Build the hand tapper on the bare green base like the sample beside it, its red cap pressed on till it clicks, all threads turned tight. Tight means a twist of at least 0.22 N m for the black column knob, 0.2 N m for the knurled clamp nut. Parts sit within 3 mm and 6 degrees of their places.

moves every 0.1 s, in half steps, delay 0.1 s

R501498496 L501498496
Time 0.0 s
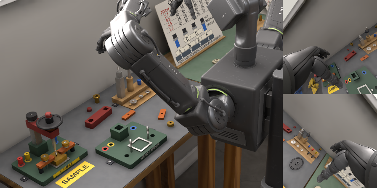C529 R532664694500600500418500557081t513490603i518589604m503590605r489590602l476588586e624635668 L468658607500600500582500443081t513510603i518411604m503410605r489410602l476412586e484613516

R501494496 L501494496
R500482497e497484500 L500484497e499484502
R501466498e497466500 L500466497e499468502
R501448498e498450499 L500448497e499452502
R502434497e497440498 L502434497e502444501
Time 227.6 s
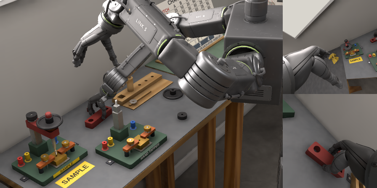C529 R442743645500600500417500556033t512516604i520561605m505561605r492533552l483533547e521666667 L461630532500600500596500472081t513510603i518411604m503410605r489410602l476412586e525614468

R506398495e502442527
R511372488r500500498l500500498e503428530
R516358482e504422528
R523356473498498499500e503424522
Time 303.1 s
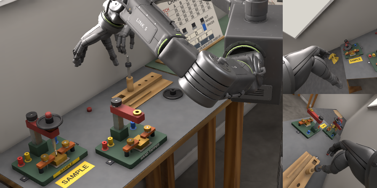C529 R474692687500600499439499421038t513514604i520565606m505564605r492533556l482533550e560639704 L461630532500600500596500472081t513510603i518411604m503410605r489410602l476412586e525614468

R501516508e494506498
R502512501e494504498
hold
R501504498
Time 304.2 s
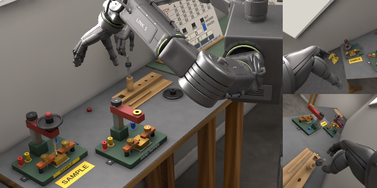C529 R474696690500600500439500421038t513514604i520565606m505564605r492533556l482533550e559641703 L461630532500600500596500472081t513510603i518411604m503410605r489410602l476412586e525614468

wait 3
R502520497
R501542496t500502500i500497500m500498500
R501562496t500504500m500499500
R501568496t500511499i500494499m500495499r500500498l500500499
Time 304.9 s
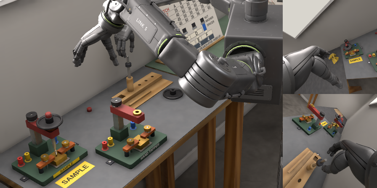C529 R474699690500600500439500421037t513514604i520564606m505564605r492533556l482533550e558642703 L461630532500600500596500472081t513510603i518411604m503410605r489410602l476412586e525614468

R501558496t500501500i500498500m500499500r500500499l500499500
R501544498i500501500r500501500l500500501
R501526498i500502500r500500501l500500501
R503512500
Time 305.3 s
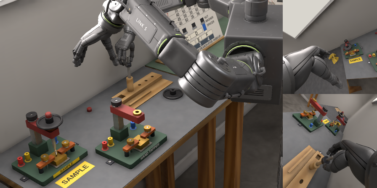C529 R473708689500600500439500421030t513519604i520561605m505562605r492534555l482532550e557646703 L461630532500600500596500472081t513510603i518411604m503410605r489410602l476412586e525614468

hold
Rt500503500i500497500m500498500
Rt500505500i500495500m500496500
Rm500496500
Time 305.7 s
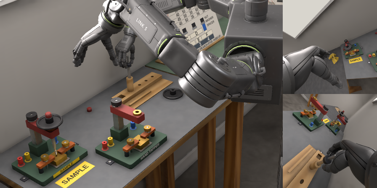C529 R473710689500600500439500421032t513517604i520561605m505562605r492534556l482533550e557647703 L461630532500600500596500472081t513510603i518411604m503410605r489410602l476412586e525614468

Rt499504500i500495500m500496500
Rt499504500i500495500m500496500
Rt500501500i500495500m500496500
Rt500499500i500501500m500496500
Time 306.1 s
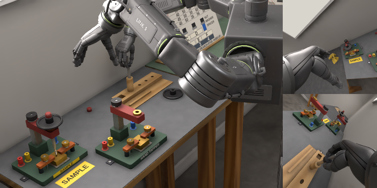C529 R474710689500600500439500421022t512522605i520556605m505557605r492534556l482533550e557647703 L461630532500600500596500472081t513510603i518411604m503410605r489410602l476412586e525614468

Rt501506498i499498499m500499499
Rt501515496i499494498m500497498r500500498l500500498
Rt501517496i499492498m500495498l501500498
Rt501515496r500500497
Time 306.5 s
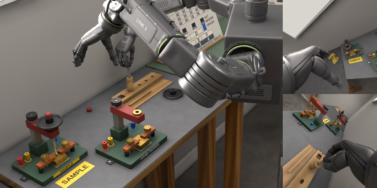C529 R474710689500600500439500421020t513522604i520555605m505556605r492534555l482533550e557647703 L461630532500600500596500472081t513510603i518411604m503410605r489410602l476412586e525614468

Ri499491498m499493498l501500498
R503496500r500500498
R503478500r500500498l500500498
R501456498t502515495i498491497m500493497r500500498l500500498e502478501 Le498498503
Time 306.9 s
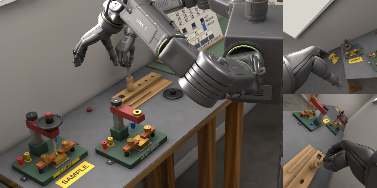C529 R474710689500600500439500421019t512523604i520555606m505555605r492533552l483533547e557647703 L461630532500600500596500472081t513510603i518411604m503410605r489410602l476412586e525614468

R501436498t502516495r500500498e504470501
R502426497r500500498l500501498e504466501
R504422498t502517495i499490497m500493497r500500498e507466500
R504416495t502519494i499489497m500492497r500501498l500501498
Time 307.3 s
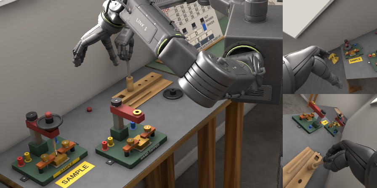C529 R474701689500600500439500421019t512523604i520555605m505555605r492533550l482533545e558643703 L461630532500600500596500472081t513510603i518411604m503410605r489410602l476412586e525614468

R512404481t502520493
R522392459l500501499
R537402428i498489496r500501499
R550422398
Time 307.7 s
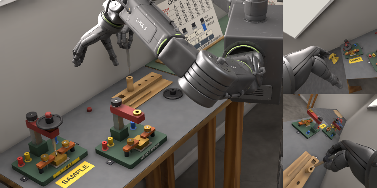C529 R475686686500600500439500421019t512524604i521554606m505555605r492534548l482534543e560638704 L461630533500600500596500472081t513510603i518411604m503410605r489410602l476412586e525614468

R557450375500502500500e540474508
R554468360e528474503
R543478354m500491496r499501499e505472496
R533482349e483470489
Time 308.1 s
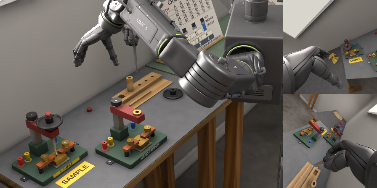C529 R483678667500600501438501421019t512524604i521554605m505555605r492535547l482535543e567633705 L461630532500600500596500472081t513510603i518411604m503410605r489410602l476412586e525614468

R521482347e462464481
R512482346497500500500e443460472
R503480344e429452461
R499480343e418448450
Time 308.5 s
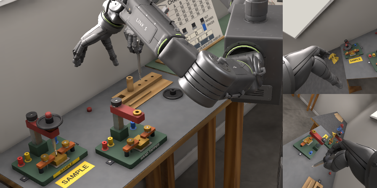C529 R486675644500600501438501422019t512524604i521554605m506555605r491536547l482535543e563628703 L461630532500600500596500472081t513510603i518411604m503410605r489410602l476412586e524614468

R493478344e410444436
R491478344t504520494e407442424
R489478346497502500500
R489480346
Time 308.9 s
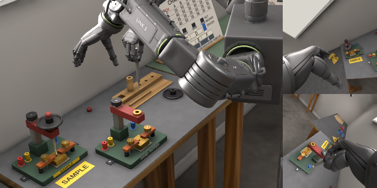C529 R484672619500600501438501422019t512523604i521554605m506555605r491536547l482535543e550619694 L461630532500600500596500472081t513510603i518411604m503410605r489410602l476412586e524614468

R490486354
R490494369e426464403
R494506400e444474422
R495516434e461486442
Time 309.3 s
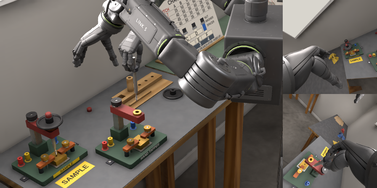C529 R482670597500600501437500422019t513523605i521554605m506555605r491536547l482535543e537611679 L461630532500600500596500472081t513510603i518411604m503410605r489410602l476412586e524614468

R500520464
R501520486
R502514497
hold
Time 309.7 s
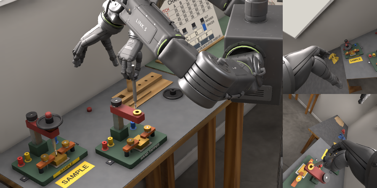C529 R481673591500600500437500422019t513523605i521554605m506555605r491536547l482535543e532609672 L461630532500600500596500472081t513510603i518411604m503410605r489410602l476412586e524614468

R504504501
hold
hold
hold
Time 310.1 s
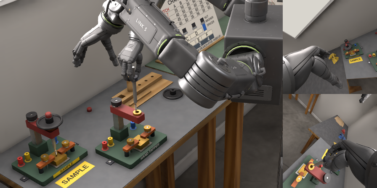C529 R482674590500600500437500422019t513523605i521554605m506555605r491536547l482535543e531609672 L461630532500600500596500472081t513510603i518411604m503410605r489410602l476412586e525614468

hold
hold
R503498502
R502498504
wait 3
R504498501
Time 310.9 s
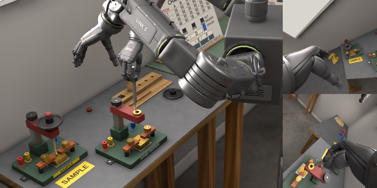C529 R482674591500600500437500422019t513523605i521554605m506555605r491536547l482535543e531610672 L461630532500600500596500472081t513510603i518411604m503410605r489410602l476412586e525614468

hold
hold
Rt502520493m499492497
hold
hold
R503500502
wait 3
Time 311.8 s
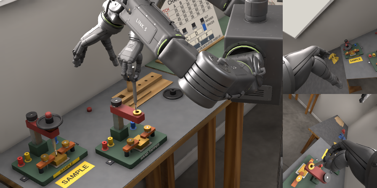C529 R482674591500600500437500422019t513524604i521554605m505555605r491536547l482535543e531610672 L461630532500600500596500472081t513510603i518411604m503410605r489410602l476412586e525614468

R506510499501500498500
R507522498501500496500
R507538498
R504544501
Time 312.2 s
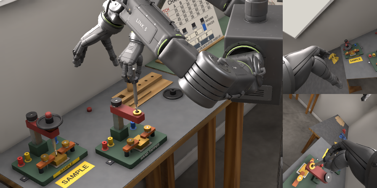C529 R482676591501600500437501422019t513524604i521554605m505555605r491536547l482535543e531610672 L461630532500600500596500472081t513510603i518411604m503410605r489410602l476412586e525614468

R503540502
R503532502
R504522501
R504518501
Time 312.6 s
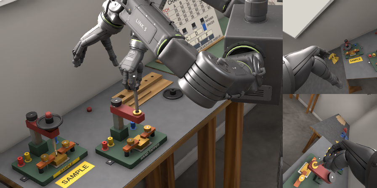C529 R482683591502600500437501422019t513524604i521554605m505555605r491536547l482535543e529613671 L461630532500600500596500472081t513510603i518411604m503410605r489410602l476412586e525614468

R504522501e493504492
R502532501
R502544501
R503554502
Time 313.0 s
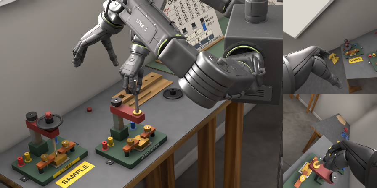C529 R482687590502600500437501422019t513524604i521554605m505555605r491536547l482535543e528614671 L461630532500600500596500472081t513510603i518411604m503410605r489410602l476412586e525614468

R503562502
R504564501
R504562501e479534491
R504556501e482532491
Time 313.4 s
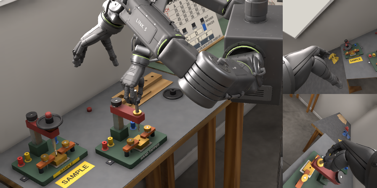C529 R482697591502600500437501422019t513524604i521554605m505555605r491536547l482535543e525618670 L461630532500600500596500472081t513510603i518411604m503410605r489410602l476412586e525614468

R503544502
R503530502
hold
hold
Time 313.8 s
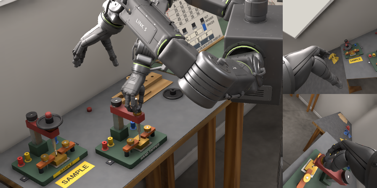C529 R482704591502600500437501422019t513524604i521554605m505555605r491536547l482535543e523623669 L461630532500600500596500472081t513510603i518411604m503410605r489410602l476412586e525614468

hold
hold
Rt501515495i498491497m500494498
Rt500505499i499497499m500498499
Rt500499500i500501500m500501500
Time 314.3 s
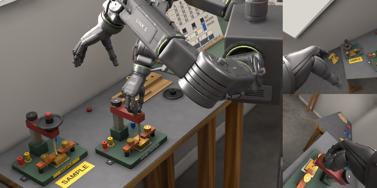C529 R482704591502600500437501422019t512523604i520555605m505555605r491536547l482535543e522624669 L461630532500600500596500472081t513510603i518411604m503410605r489410602l476412586e525614468

Rt500499500i500501500m500501500
Rt500499500i500502500m500502500
Rt500498500i500502500m500502500
R503500500t500494500i500506500m500505500r500499501l500500501
Rt500493500i500506500m500506500r501498503l500499503
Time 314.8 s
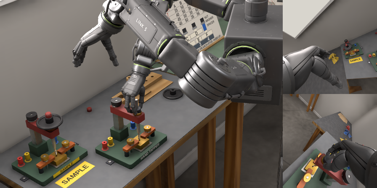C529 R482704591502600500437501422025t512521605i521558605m505558605r491536547l482535543e522624669 L461630532500600500596500472081t513510603i518411604m503410605r489410602l476412586e524614468

Rt500495500r500499505
Rl501499504
Rr500500502l500500503
Rr500500502
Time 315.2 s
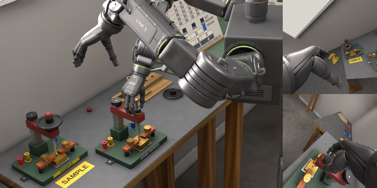C529 R482704590502600500437501422036t512515605i521563605m505564605r491534552l482534547e522624669 L461630532500600500596500472081t513510603i518411604m503410605r489410602l476412586e525614468

R503496502i499500500
R503474502r500500502l500500501
R503448502r500500502
R505422504
R509408512i500501500m500501500r500500502l501500501
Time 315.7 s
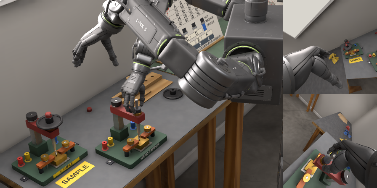C529 R482702591502600500437501422036t512515605i520563605m505564605r492534554l481534549e523622669 L461630532500600500596500472081t513510603i518411604m503410605r489410602l476412586e525614468

R520416546500496500500r500500501e552458547
R536436585500490500500e572482580
R547474616500482500500l500499500e584516607
R555510632500476500500e590548616
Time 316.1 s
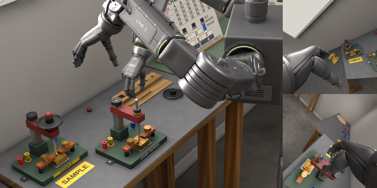C529 R484689596501600501438501421037t512515605i520564605m505564605r492534555l482534550e530615675 L461630532500600501596500472081t513510603i518411604m503410605r489410602l476412586e525614468

R557540636500474500500e592570610
R555556635500474500500e596580601
R555566632500476500500e600582589
R555568632500478500500e605584577
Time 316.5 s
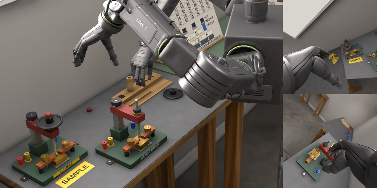C529 R492692617500600500449500414037t512515605i520564605m505565605r492534555l482533550e545623693 L461630532500600500596500472081t513510603i518411604m503410605r489410602l476412586e524614468

R556570634500478500500e604578562
R555570635501478498500e607570551
R555570635501478498500e598560537
R556568634501478498500e592552528
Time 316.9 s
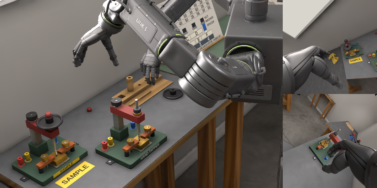C529 R500702637500600500460500408037t512515605i520564605m505565605r492534555l482533550e562635704 L461630532500600500596500472081t513510603i518411604m503410605r489410602l476412586e525614468

R555568632502478501500e585546520
R555568632502478501500e573538513
R555568632502478501500e561532509
R555568632501478498500e545524504
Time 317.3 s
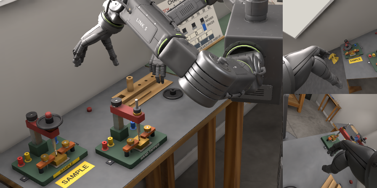C529 R508713658500600500471499404037t512515605i520564605m505565605r492534555l482533550e576643708 L461630532500600500596500472081t513510603i518411604m503410605r489410602l476412586e524614468

R552570623501478498500
R546570608501480498500
R535562580
R523552553
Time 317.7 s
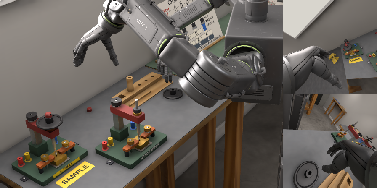C529 R516724678500600499482499402037t512515605i520564605m505565605r492534555l482533550e583647708 L461630532500600500596500472081t513510603i518411604m503410605r489410602l476412586e524614468

R512538527
R506526509
R503516502
R503510500
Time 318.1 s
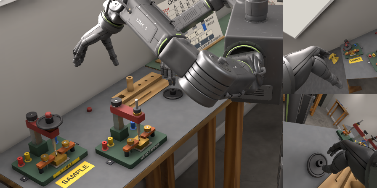C529 R518731684500600499485499401037t512515605i520564605m505565605r492534555l482533550e582649708 L461630533500600500596500472081t513510603i518411604m503410605r489410602l476412586e524614468

hold
hold
hold
hold
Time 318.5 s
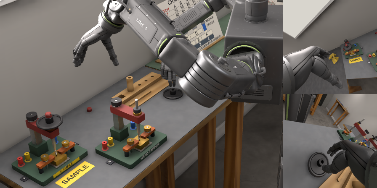C529 R519732685500600500485500401037t512515605i520564605m505565605r492534555l482533550e582649708 L461630532500600500596500472081t513510603i518411604m503410605r489410602l476412586e524614468

hold
hold
R500498497
hold
hold
R500500497
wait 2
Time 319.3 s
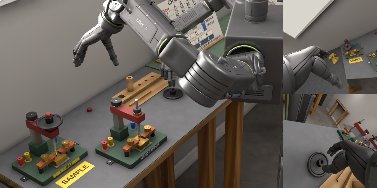C529 R518732684500600500485500401037t512515605i520564605m505565605r492534555l482533550e581649708 L461630532500600500596500472081t513510603i518411604m503410605r489410602l476412586e524614468

hold
R503514500
R502532497t500502500i500497500m500498500
R502544497t501504500i500498500
R501548498t501512498i500494499m500495499r500500498l501500499
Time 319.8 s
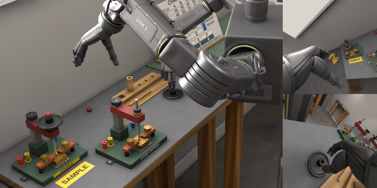C529 R518734684500600500485500401037t512515605i520564605m505564605r492534555l482533550e580650708 L461630532500600500596500472081t513510603i518411604m503410605r489410602l476412586e524614468

R501540498t500502500i500498500m500499500r500499500l501500500
R501532498t500498500i500501500r500500501
Rm500501501r500500501l500500501
R501510498t500497500i500501500
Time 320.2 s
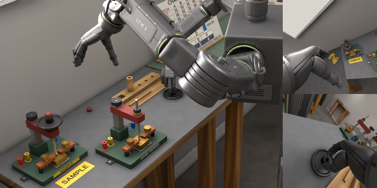C529 R518741684500600500485500401029t513520604i520560605m505562605r492533555l482533549e577653708 L461630532500600500596500472081t513510603i518411604m503410605r489410602l476412586e524614468

hold
R503500500t500503500i500497500m500497500
Rt500505500i500495500m500495500
Ri500495500m500495500
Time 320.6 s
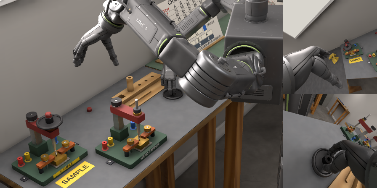C529 R518743684500600500485500401031t513518604i520561605m505561605r492534556l482533550e577653708 L461630532500600500596500472081t513510603i518411604m503410605r489410602l476412586e524614468

Rt500504500i500495500m500495500
Rt500504500i500495500m500495500
Rt500499500i501500500m500494500
Rt500508498i500496499m500496498r500500499
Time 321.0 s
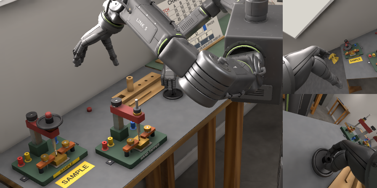C529 R518742684500600500485500401022t513521605i520556606m505556606r492534556l482533550e577653708 L461630532500600500596500472081t513510603i518411604m503410605r489410602l476412586e524614468

Rt501518495i499492498m500494497r500500497l500500498
Rl501500498
Ri499493498m499493497l501500498
R501494496t502517495i498491497m499491496r500500498l501500498
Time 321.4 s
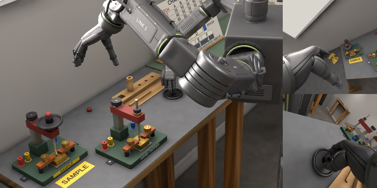C529 R518742684500600500485500401020t513523604i520555606m506555605r492534553l482533548e577653708 L461630532500600500596500472081t513510603i518411604m503410605r489410602l476412586e524614468

R497476485r500500498
R490454467t502518494r500500498l500500498
R478434440
R467424415r500500498l500500498
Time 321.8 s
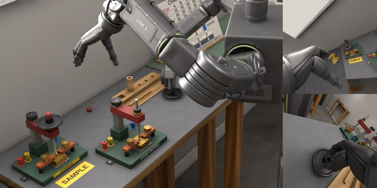C529 R518740682500600500485500401019t513523604i520555605m505554605r492533551l483533546e577652708 L461630533500600500596500472081t513510603i518411604m503410605r489410602l476412586e524614468

R462420395t502520494i499489497m500490497r500500498e471474498
R458420387t502522492i499488496m500489496r500501498l500501498e462470496
R459422386t503523491e451468495
R459422386i498488496r500501499e441466488
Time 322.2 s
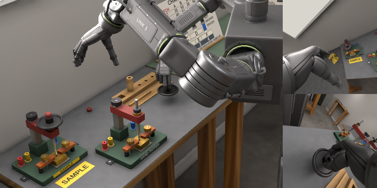C529 R512728668500600500485500401019t513523604i521554605m505554605r492534549l482533544e575648708 L461630532500600500596500472081t513510603i518411604m503410605r489410602l476412586e524614468

R460424384m500488495l500501499
R460422384
R460424384t502523492r499501499
R457424384e419458468
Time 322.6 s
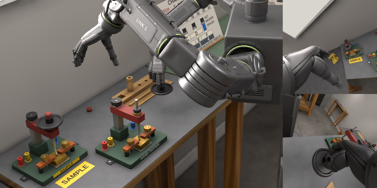C529 R505716650500600500485500401018t513524604i521554605m505554605r492534548l482535543e565643706 L461630532500600500596500472081t513510603i518411604m503410605r489410602l476412586e524614468

R457424384e415452460
R457424384
R460424384
R459422386
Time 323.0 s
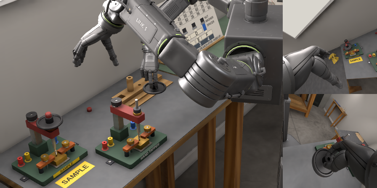C529 R498704631500600500485500401018t513523604i521554605m505554605r491535547l482535543e552636700 L461630532500600500596500472081t513510603i518411604m503410605r489410602l476412586e524614468

R459422386e420450434
R459424386e423448426
R459426383e425452420
R459434383e429458415
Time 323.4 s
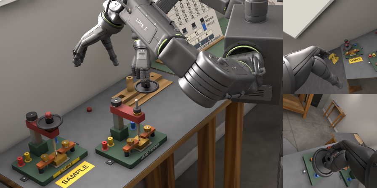C529 R491692613500600500485500401018t513523604i521554605m505554605r491535547l482535543e539628690 L461630532500600500596500472081t513510603i518411604m503410605r489410602l476412586e525614468

R461454390e434470415
R467480402
R478506430
R488522460
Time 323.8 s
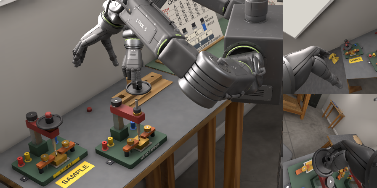C529 R484684595501600501485501401018t513523604i521554605m505554605r491535547l482535543e528622676 L461630532500600500596500472081t513510603i518411604m503410605r489410602l476412586e525614468

R497526485
R501522498
R503514502
R502508501
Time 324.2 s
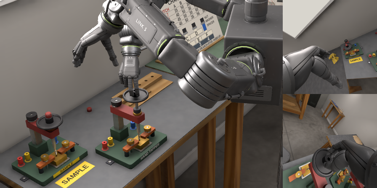C529 R482687590500600500485500401018t513523604i521554605m505554605r491535547l482535543e524624672 L461630532500600500596500472081t513510603i518411604m503410605r489410602l476412586e525614468

R502504501
hold
hold
hold
